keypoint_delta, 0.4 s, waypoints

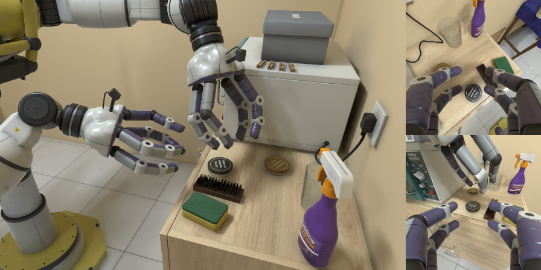R -78 411 637, 94 34 6, 6 0 -100, 85, tips 29 -55 235, 29 55 235, -29 55 234, -29 -55 235. L 83 365 620, 28 85 -45, -81 -5 -59, 64, tips 29 45 234, 29 -45 234, -29 -45 234, -29 45 234. Camera 501, 0 51 86, 100 -1 0

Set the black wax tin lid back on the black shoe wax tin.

R500500501500502503500502494i500501500m500501500r500500500 L482546521479497495503489472t500500500i500499500m500499500r500501500
